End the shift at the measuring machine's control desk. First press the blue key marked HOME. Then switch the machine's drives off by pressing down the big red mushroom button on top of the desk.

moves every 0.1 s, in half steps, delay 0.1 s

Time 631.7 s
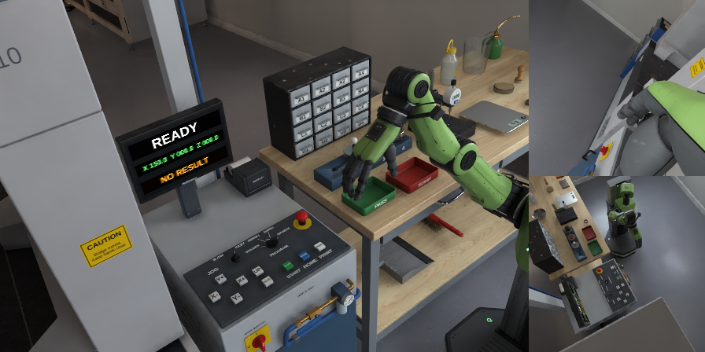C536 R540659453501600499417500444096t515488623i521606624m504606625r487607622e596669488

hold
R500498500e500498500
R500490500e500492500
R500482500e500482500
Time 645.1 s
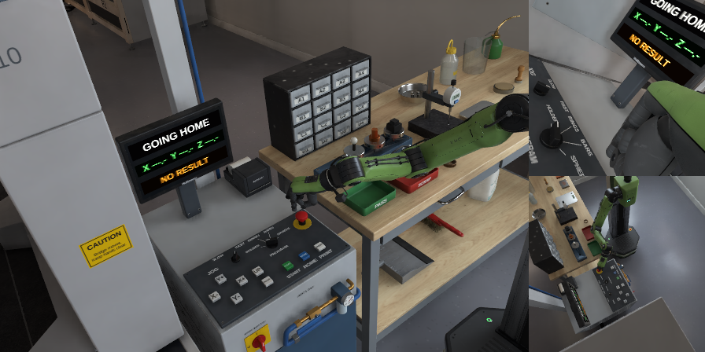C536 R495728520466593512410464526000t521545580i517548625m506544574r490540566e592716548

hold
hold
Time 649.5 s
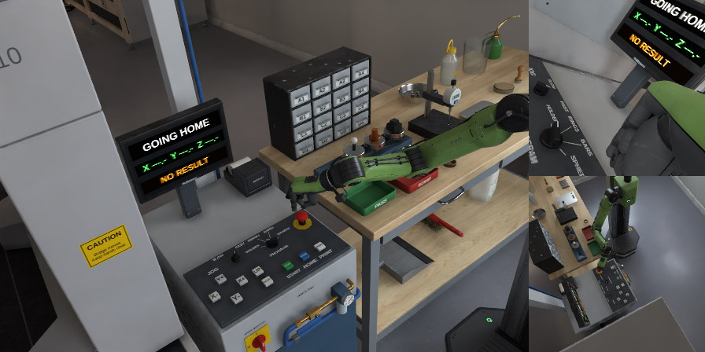C536 R495728520466593512410464526000t521545580i517548625m506544574r490540566e591716548

hold
hold
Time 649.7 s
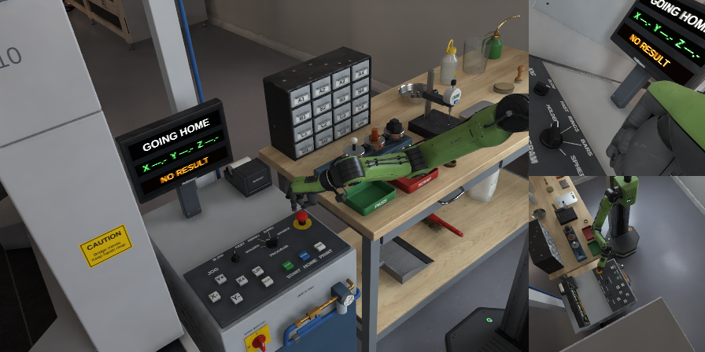C536 R495728520466593512410464526000t521545580i517548625m506544574r490540566e591716548

hold
hold
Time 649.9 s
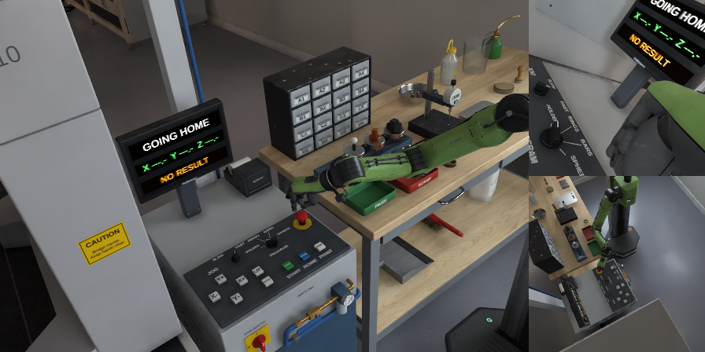C536 R495728520466593512410464526000t521545580i517548625m506544574r490540566e591716548

hold
hold
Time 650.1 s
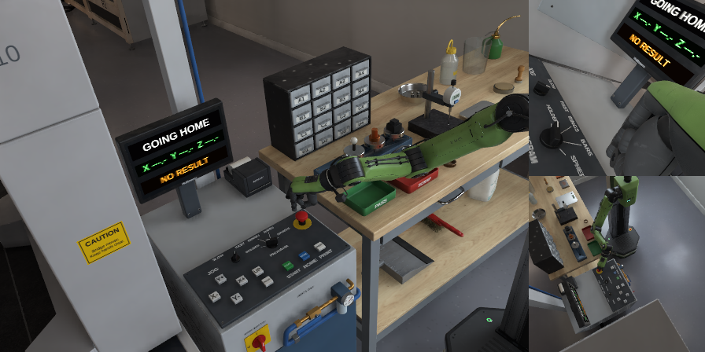C536 R495728520466593512410464526000t521545580i517548625m506544574r490540566e591716548

hold
hold
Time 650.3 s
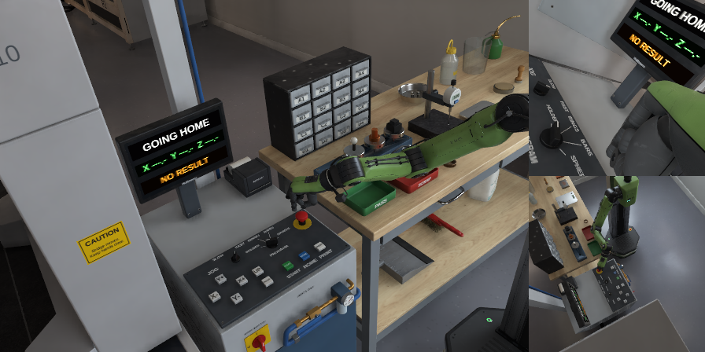C536 R495728520466593512410464526000t521545580i517548625m506544574r490540566e591716548

hold
hold
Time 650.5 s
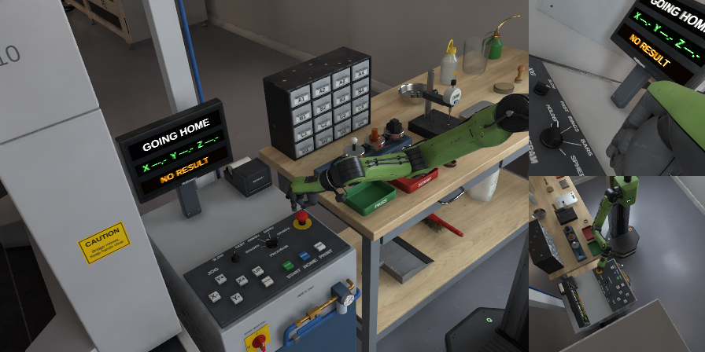C536 R495728520466593512410464526000t521545580i517548625m506544574r490540566e591716548

hold
hold
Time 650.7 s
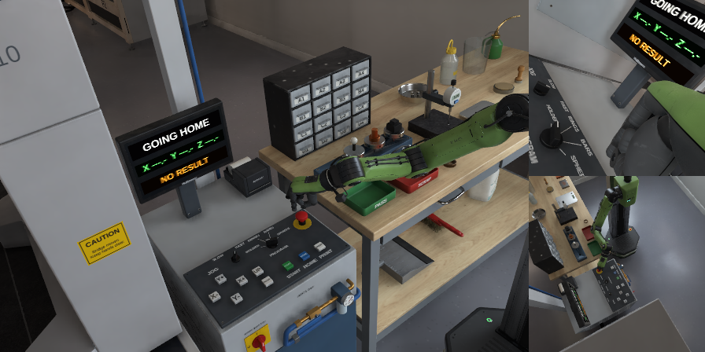C536 R495728520466593512410464526000t521545580i517548625m506544574r490540566e591716548

hold
hold
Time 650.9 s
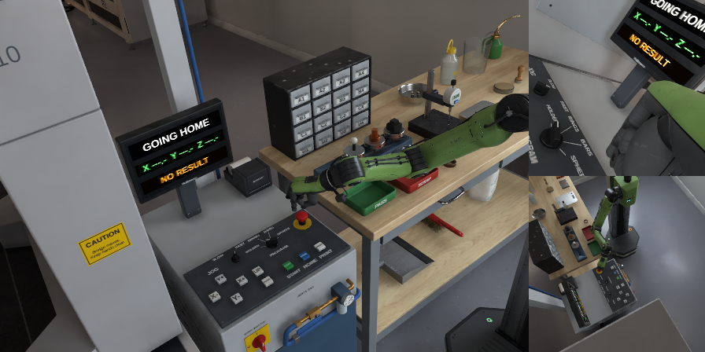C536 R495728520466593512410464526000t521545580i517548625m506544574r490540566e591716548

hold
hold
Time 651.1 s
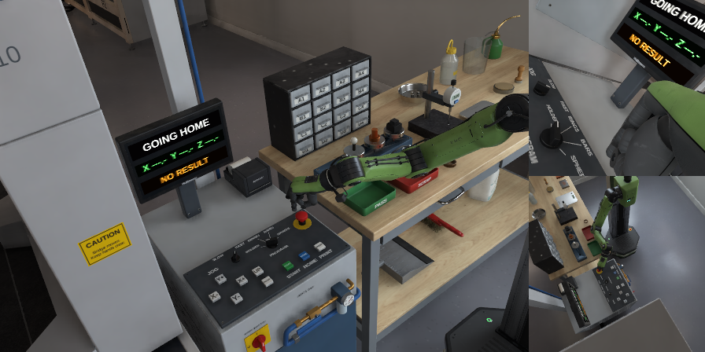C536 R495728520466593512410464526000t521545580i517548625m506544574r490540566e591716548

hold
hold
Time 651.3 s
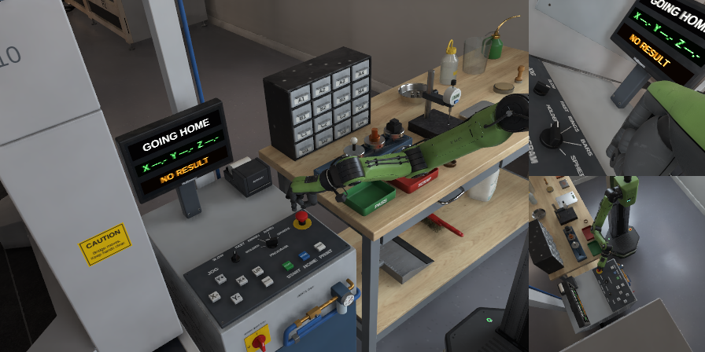C536 R495728520466593512410464526000t521545580i517548625m506544574r490540566e591716548

hold
hold
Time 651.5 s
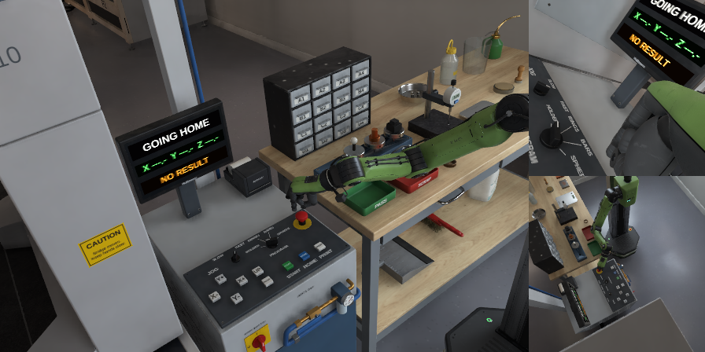C536 R495728520466593512410464526000t521545580i517548625m506544574r490540566e591716548

hold
hold
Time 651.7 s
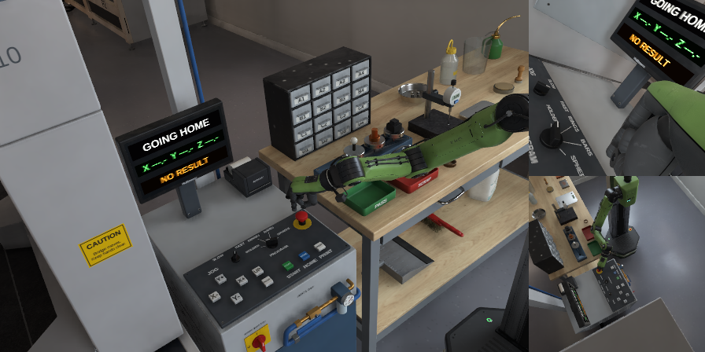C536 R495728520466593512410464526000t521545580i517548625m506544574r490540566e591716548

hold
hold
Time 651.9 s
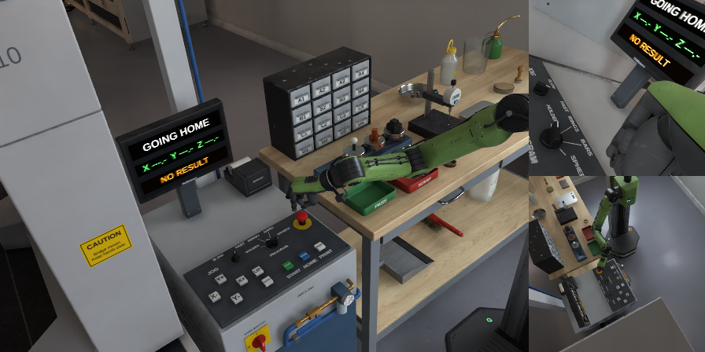C536 R495728520466593512410464526000t521545580i517548625m506544574r490540566e591716548

hold
hold
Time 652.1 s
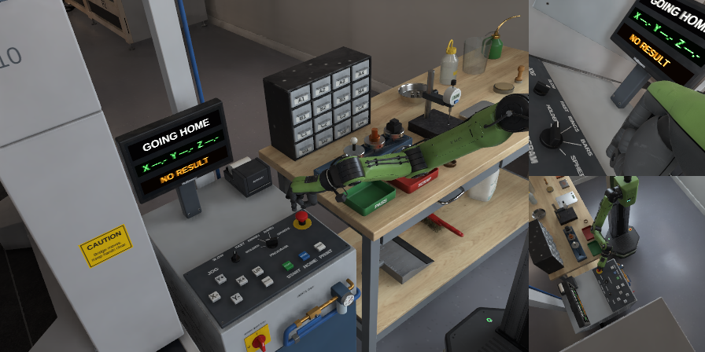C536 R495728520466593512410464526000t521545580i517548625m506544574r490540566e591716548

hold
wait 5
R510510522500506500500
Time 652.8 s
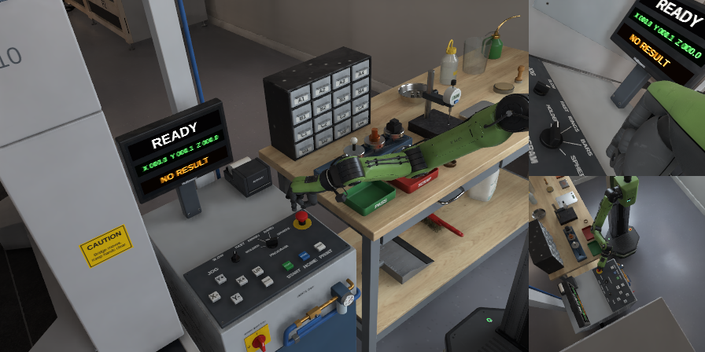C536 R495728520466593512410464526000t521545580i517548625m506544574r490540566e591716548

R521522544500512500500
R522532547498512501500
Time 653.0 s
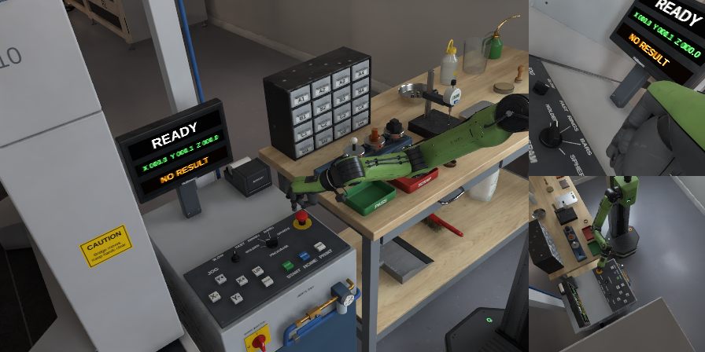C536 R496728522467593513411464528000t521545580i517548625m506544574r490540566e592716550

R517536540498508501500
R510538522500502500500
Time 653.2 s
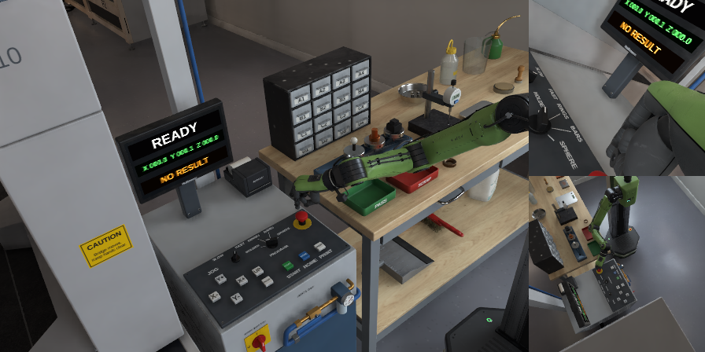C536 R499733528467593514413464533000t521545580i517548625m506544574r490540566e596715557

R503536507500496500500
R500530500500494500500
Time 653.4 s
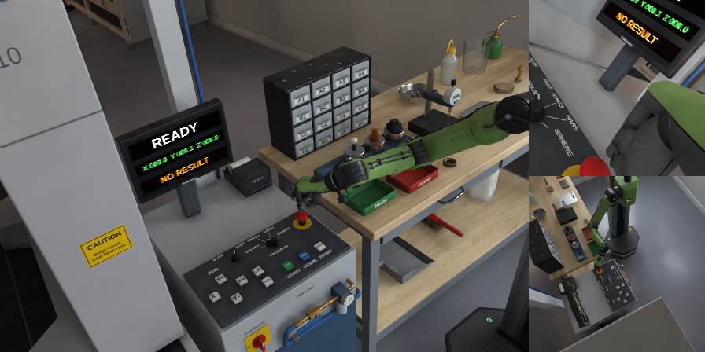C536 R499736530467593514413464533000t521545580i517548625m506544574r490540566e597715558

R500526500502494499500
R502522499502494499500
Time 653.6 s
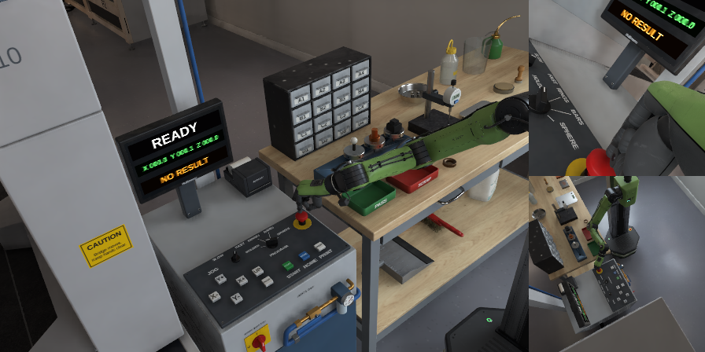C536 R499740531467593513412464531000t521545580i517548625m506544574r490540566e599716558

R502522499499496498500
R498518501499498498500i500498500
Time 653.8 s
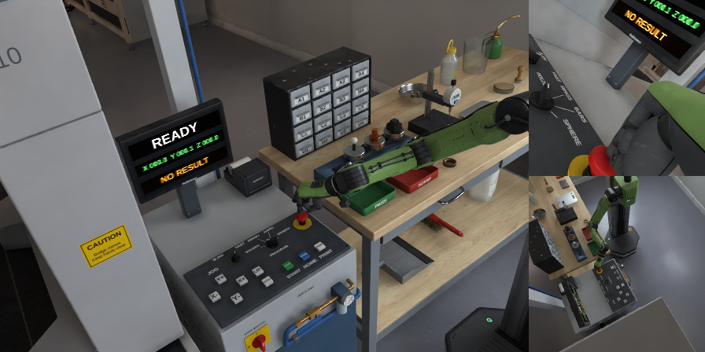C536 R500742530466593513411464528000t521545580i517549625m506544574r490540566e599716559

hold
hold
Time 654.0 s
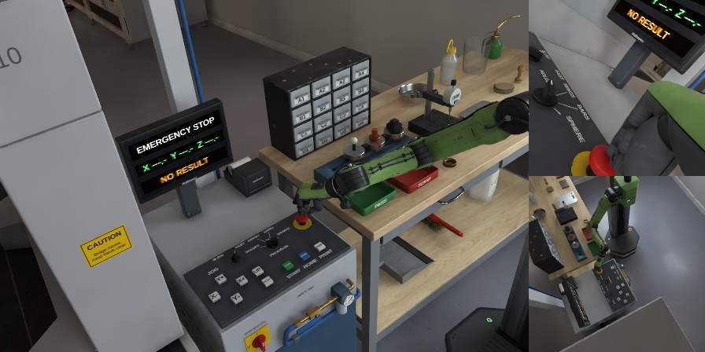C536 R500742530466593513411464528000t521545580i517549625m506544574r490540566e599716559

R504464499503502501500i500500501
R512420498507506506500
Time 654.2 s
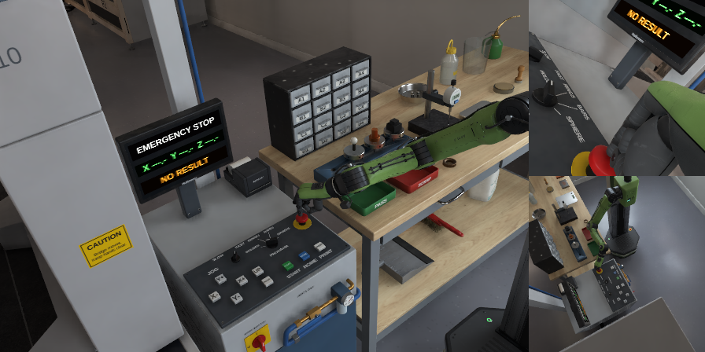C536 R500742530466593513411464528000t521545580i517549625m506544574r490540566e599715559

R522392496509506507500i500498500
R536394493511508507500
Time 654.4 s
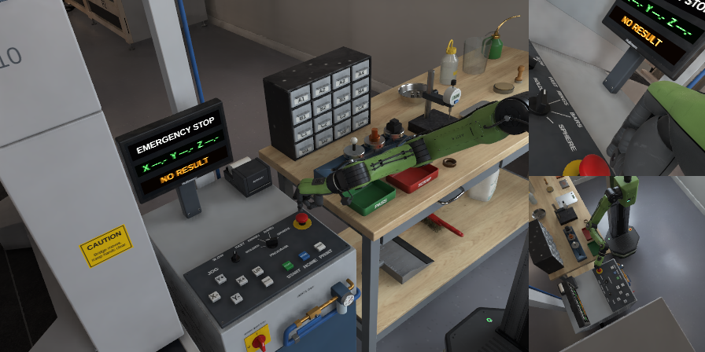C536 R500734530464592516413461529000t521545580i517550625m506544574r490540566e598714560

R546400491508508505500i500499500
R548412493508508505500
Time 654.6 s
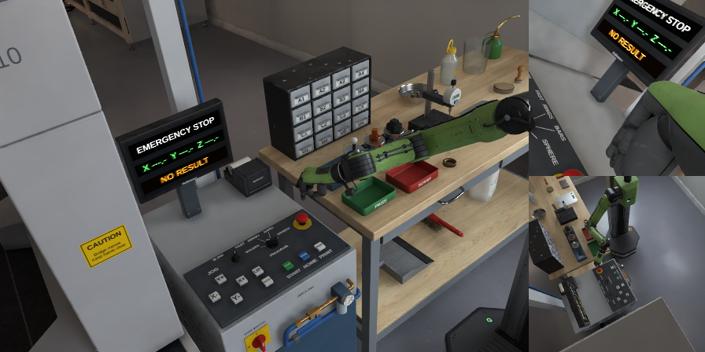C536 R505720530462590521415457530000t521545580i517547624m506544574r490540566e595709563

R533446496
R513480500
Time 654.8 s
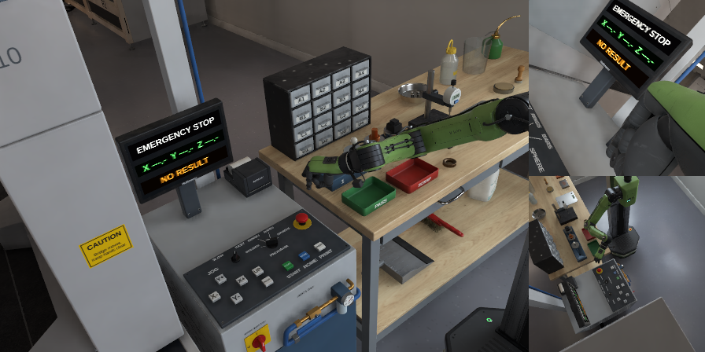C536 R510711529461589524416454531000t521544580i517547624m506544574r490540566e594706564

hold
hold
